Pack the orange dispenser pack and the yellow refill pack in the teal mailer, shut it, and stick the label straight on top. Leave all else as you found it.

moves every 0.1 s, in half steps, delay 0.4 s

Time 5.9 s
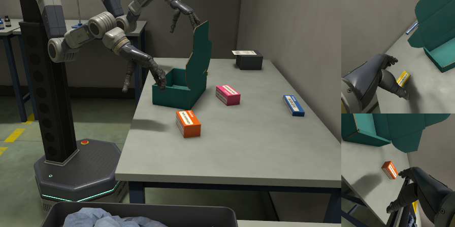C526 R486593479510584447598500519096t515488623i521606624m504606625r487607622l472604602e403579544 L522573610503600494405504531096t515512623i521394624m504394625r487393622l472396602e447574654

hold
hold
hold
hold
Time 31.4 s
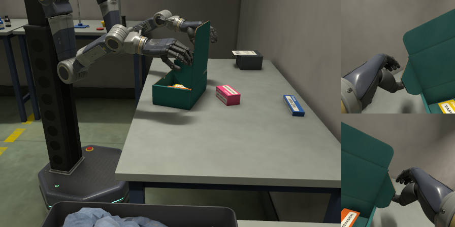C526 R513579507565576505573440466044t515520624i521578625m504581625r487584621l472585609e408598547 L540579579545577454422559522047t515482624i521420626m504418625r488416622l473418611e441595644

R506492498513472509500e531474452 L505494497495530515500
R508494502513470509500 L505496497495530515500
R508498505513470509500 L504496495495530515500
R510500508513470509500 L502498492495530515500
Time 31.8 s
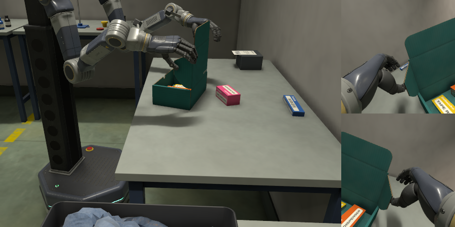C526 R514577507556579526583449479057t515511625i521583625m504583625r487584621l472585609e417594537 L541577578525579445423551539057t515489624i521417625m504417625r488416622l473418611e451591644

R509500511513472509500 L501500487496528517500
R510500515512474507500 L499502484497526514500
R511502517509478506500t501501500 L496504483496522512500
R506500513505486504500 L496502490497514507500
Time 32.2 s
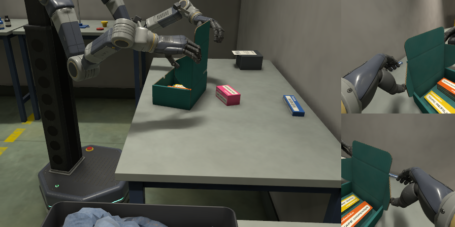C526 R516576508542579545589456494058t515510625i521583625m504583625r487584621l472585609e424587528 L542576576502579439429544555057t515489624i521417625m504417625r488416622l473418611e461585644

hold
hold
hold
Rt501500499
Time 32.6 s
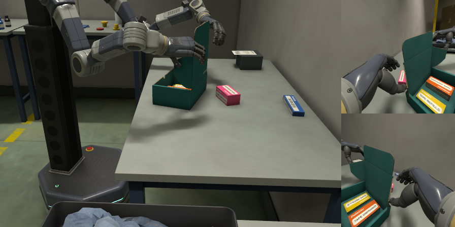C526 R518577511528577558592461508058t514510625i521583625m504583625r487584621l472585609e429582523 L541577572482577438436539566058t515490624i521417625m504417625r488416622l473418611e467579643

hold
R499500503
hold
Rt500500501
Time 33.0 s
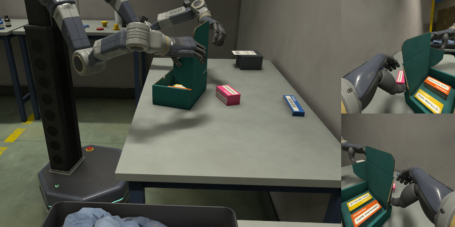C526 R518577511528577558592461508057t515511624i521583625m504583625r487584621l472585609e429582523 L541577572482577438436539567058t515490624i521417625m504417625r488416622l473418611e467579643

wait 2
R493500526499500503500t500498500i500502500m500502500r500501500l500501500 L481498488501500502500t500501500i500498500m500499500r500498500l500495498
R490500547t500501500i500499500m500499500r500499500l500499500 L463500476504500502500t500498500i500501500m501500500r500501500l500496498
R487500551499500503500t501501500i500499500m500499500l500499500 L458500475t501498500m500501500l499498498
R485500543500500500500t501504500i500497500m500497500r500496500l500497500 L461502480500502500500t502496500i500504500m500504500r500504500l499496498
R472506534495492489500t502508500i500496500r500497500 L458506494495508489500t502492500m500502500l499501498
R460512526492486477500t503519498i500491499m500496499 L452512510490514478500t503481498i500508499m500505499
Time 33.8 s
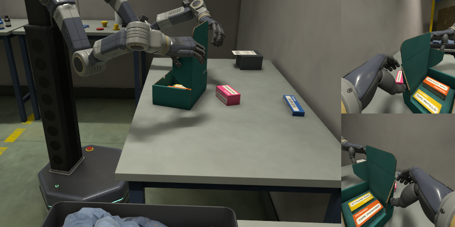C526 R517577516526577558592462508059t514510624i521583625m504584625r487584621l472586609e427584526 L537577570481577439436537567059t514490624i521416625m504416625r488416622l474417611e465580642

R455520522493486474500t503520497i500491499m500495499r500495500l500496500 L450520518488516474500t503475496i500512499m500507499
R455526522491488475500t502507499i500495500m500499500 L452526518489512476500t501501500i500501500m500501500r500502500l500503500
R456534521492488477500t500501500m500499501r500494500l500494500 L458534515489510479500t501507500r500501500l500501500
R461540517495488477500t500498500i500497500r500497500l500497500 L461540513487510480500t501511501
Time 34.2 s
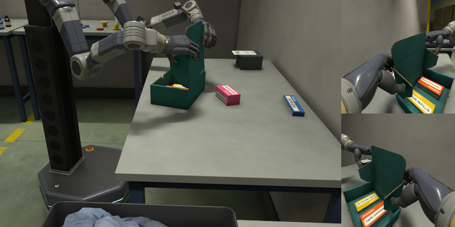C526 R511579523530577557588455515050t514516624i521580625m504580625r487581621l472583609e422589531 L528579568484577438443544570049t514484624i521420625m504419625r488419622l472417609e459586643

R467544516496488479500t501501500i500499500m500499500r500501500l500501500 L465544513488512481500t502508501m500499500
R473546513494488480500t501500500r500501500l500501500 L470546512491512482500t502503501r500503500l500503500
R478542510490486485500t501499501i500499500m500499500r500502500l500502500 L475544509495516482500t502494500i500503500m500502500r500506500l500506500
R481536507485482491500t502498501 L481538507505518482500t502491500i500504500
